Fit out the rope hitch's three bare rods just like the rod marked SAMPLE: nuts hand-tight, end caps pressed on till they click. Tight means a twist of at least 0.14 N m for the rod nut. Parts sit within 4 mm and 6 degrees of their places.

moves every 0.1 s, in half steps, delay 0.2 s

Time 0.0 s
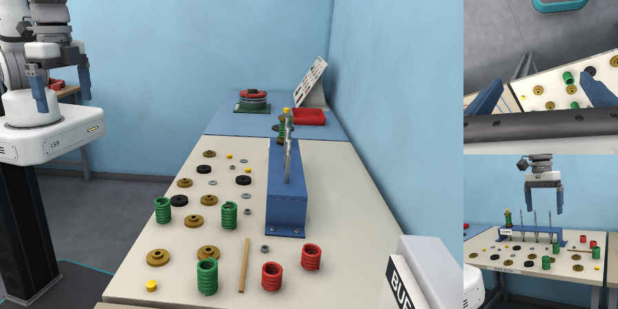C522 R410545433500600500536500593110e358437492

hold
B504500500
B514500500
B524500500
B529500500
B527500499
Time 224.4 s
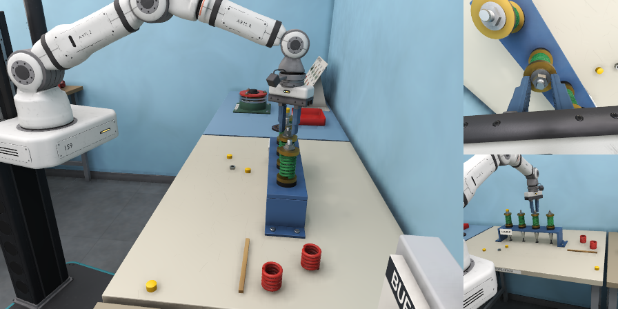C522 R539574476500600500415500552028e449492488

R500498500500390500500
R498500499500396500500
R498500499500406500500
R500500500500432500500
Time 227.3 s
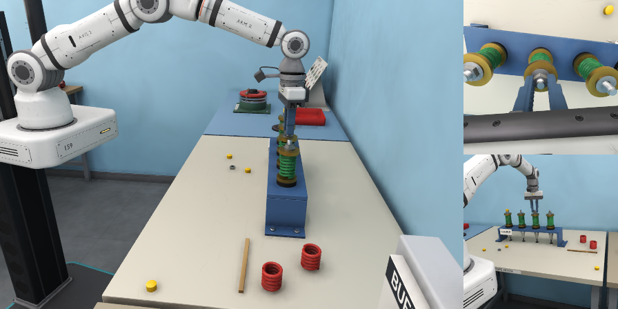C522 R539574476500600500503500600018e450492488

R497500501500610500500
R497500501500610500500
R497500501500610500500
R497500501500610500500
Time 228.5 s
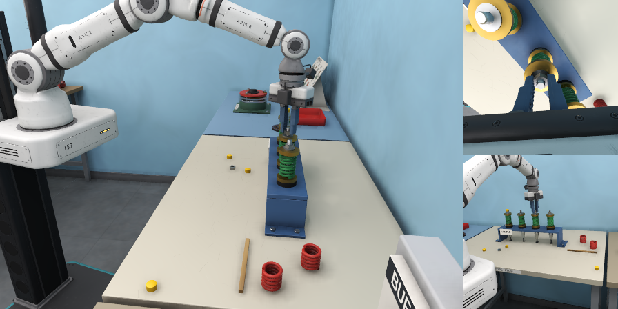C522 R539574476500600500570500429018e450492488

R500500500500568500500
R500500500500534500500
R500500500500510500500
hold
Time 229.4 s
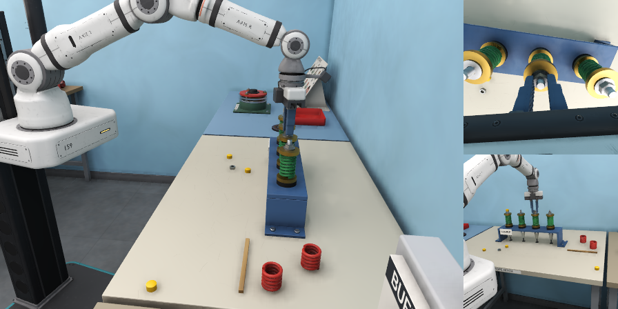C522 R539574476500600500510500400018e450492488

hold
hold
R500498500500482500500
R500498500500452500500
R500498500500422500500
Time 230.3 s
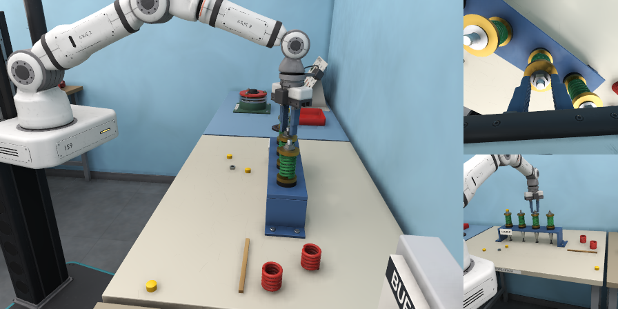C522 R539574476500600500563500422028e450492488

R498498499500390500500
R500500500500390500500
R500500500500390500500
R500500500500390500500
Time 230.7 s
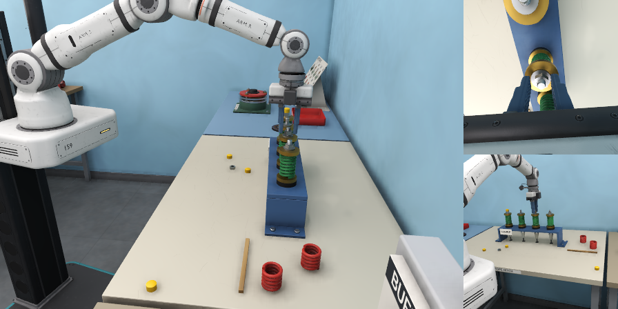C522 R539574476500600500599500488028e449492488

R498500499500390500500
R500500500499390502500
R500500500499390502500
R500500500502390501500
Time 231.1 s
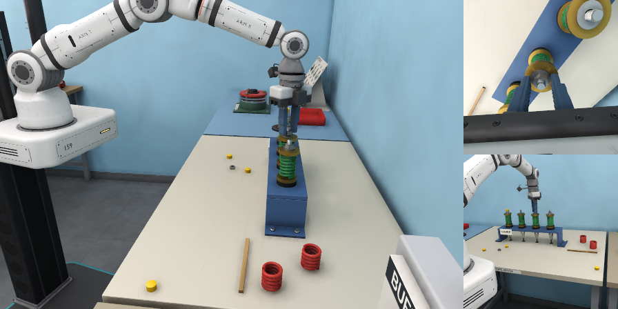C522 R539574476501600500579500561028e449492488

R498498499502390501500
R500498500500390500500
R499498502500390500500
R499500502500390500500
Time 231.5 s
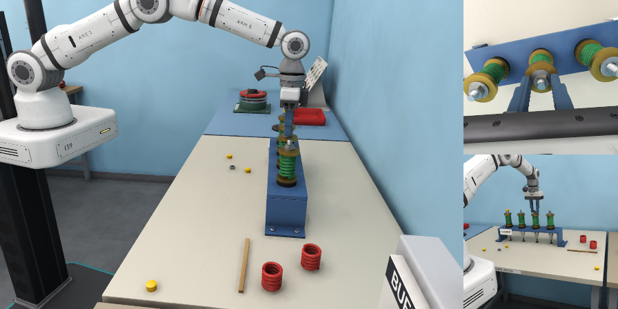C522 R539574476500600500514500599028e450492488

R498500499500392500500
R500500500500392500500
R500500500500390500500
R500500500500390500500
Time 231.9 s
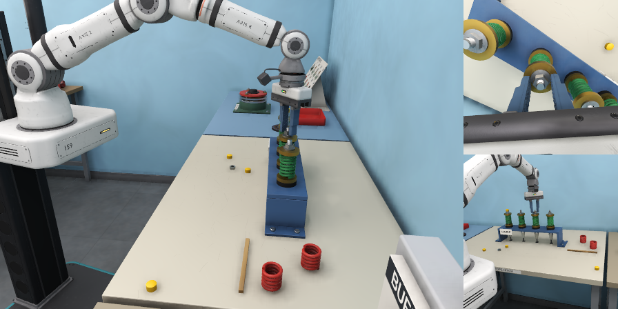C522 R539574476500600500441500581028e450492488

R500498500500390500500
R500498500500390500500
R500500500500390500500
R500500500500396500500
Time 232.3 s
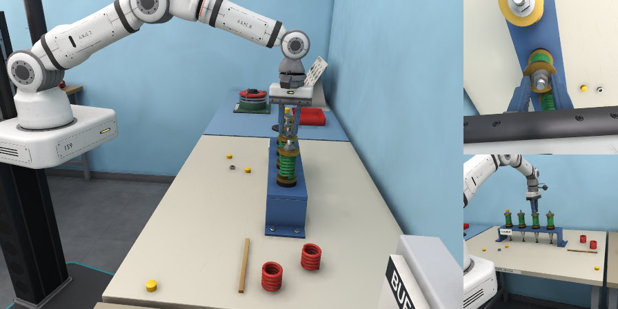C522 R539574476500600500401500516028e450492488

R500498500500406500500
R498498499500432500500
R498500499500466500500
R500500500
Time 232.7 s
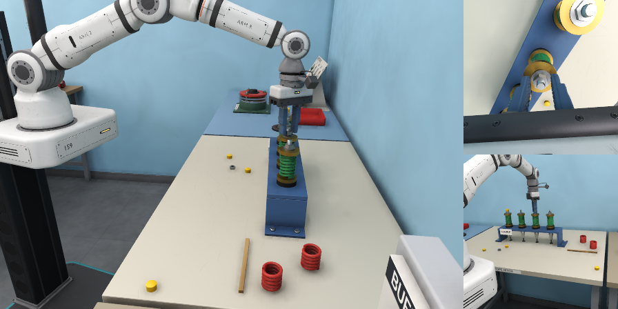C522 R539574476500600500414500449028e450492488

hold
R499498502500500500472
hold
hold
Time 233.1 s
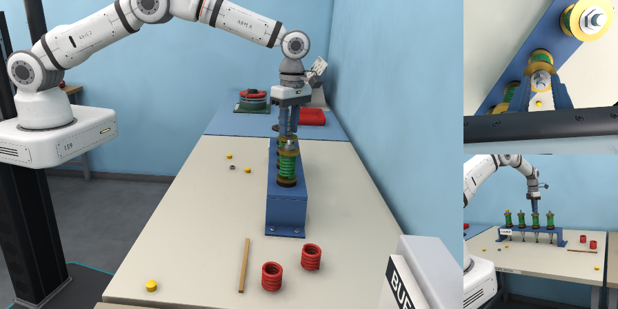C522 R539574476500600500419500442028e450492488

R500500500
hold
hold
R500500500500518500500
R500500500500548500500
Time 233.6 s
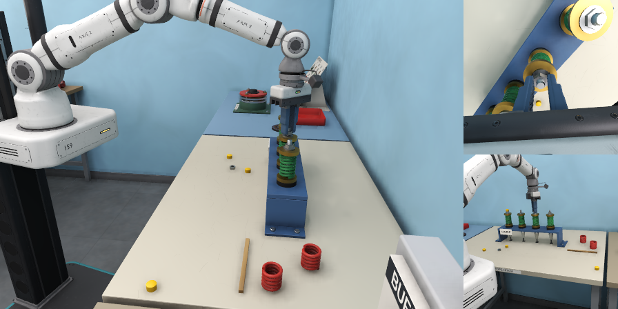C522 R539574476500600500419500442019e450492488

R500500500500578500500
R498500499500598500500
R498500499500606500500
R498500499500610500500
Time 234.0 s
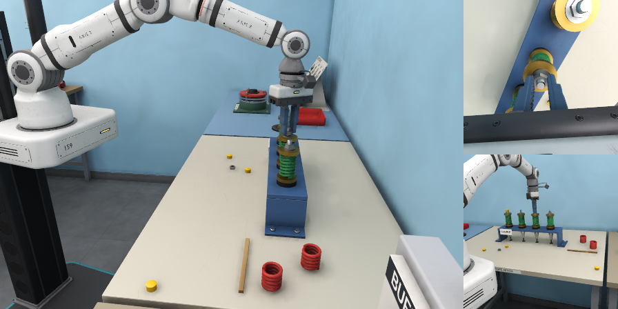C522 R539574476500600500405500468018e450492488

R498500499500610500500
R498500499500610500500
R498500499498610499500
R498500499500610500500
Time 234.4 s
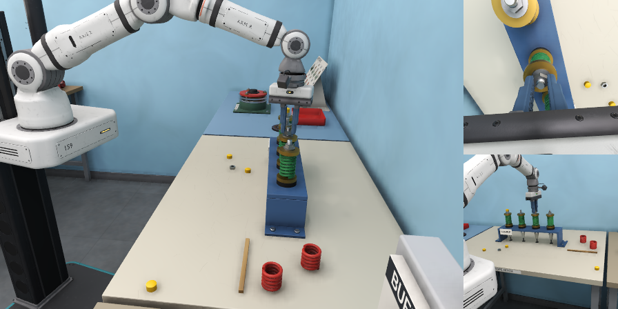C522 R539574476500600500409500542018e450492488

R498500499500610500500
R498500499500610500500
R498500499500610500500
R498500499500610500500
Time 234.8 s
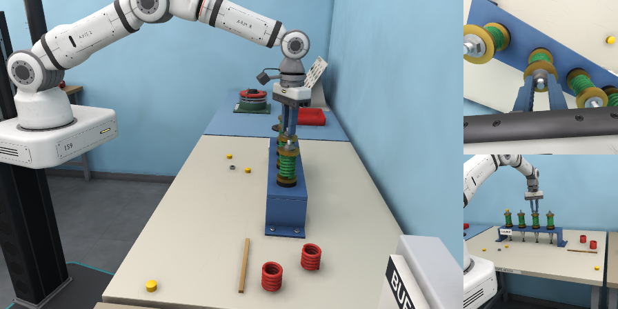C522 R539574476500600500465500594018e450492488

R497500501500610500500
R497500501500610500500
R497500501500610500500
R497500501500610500500
